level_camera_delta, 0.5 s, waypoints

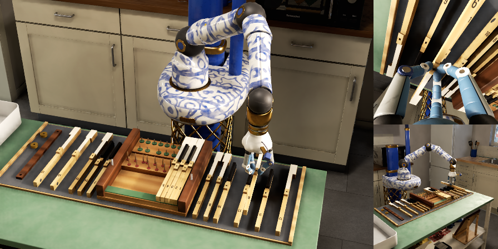R 220 1097 1406, 1 100 -1, -96 1 29, 5, tips 0 -14 146, 5 7 143, -5 7 143. Base. Camera 1197, 0 55 83, 100 -1 0

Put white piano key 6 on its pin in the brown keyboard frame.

R395467534500499501501t500520488i482486485m517487487 B500500500
